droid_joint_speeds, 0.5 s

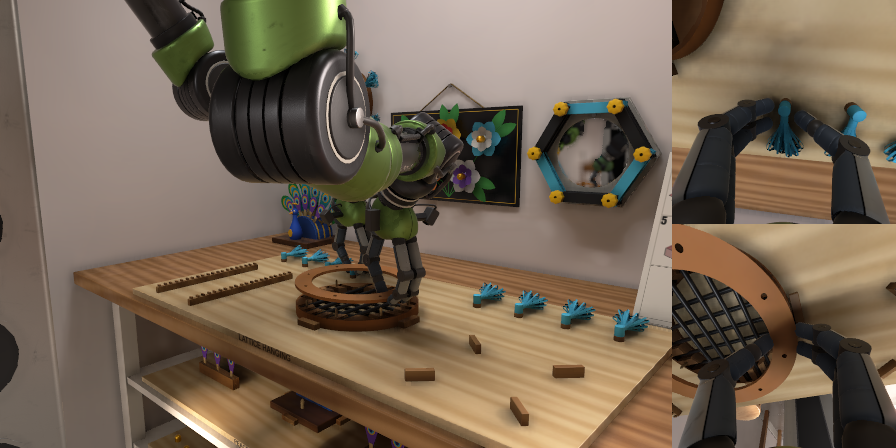R joints -17 -3 94 38 -72 113, 443 -36 805, 0 3 -100, -20 -98 -3, 21, tips 0 -20 144, 12 19 145, -12 19 145. L joints -8 28 47 -35 -80 -79, 616 198 775, 0 -9 -100, 7 99 -9, 22, tips 0 20 145, 12 -19 146, -12 -19 146. Torso joints 694. Base. Camera -181 -543 1048, 70 70 -17, 70 -71 -2

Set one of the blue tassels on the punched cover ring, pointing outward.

[0.01, 0.00, -0.01, 0.01, 0.01, -0.02, 0.94, 0.000, 0.000, 0.000, 0.000, 0.000, 0.000, 0.000, 0.000, 0.000, 0.00, 0.00, 0.00, 0.00, 0.00, 0.00, 0.82, 0.000, 0.000, 0.000, 0.000, 0.000, 0.000, 0.000, 0.000, 0.000, 0.000, 0.000, 0.000, 0.000]
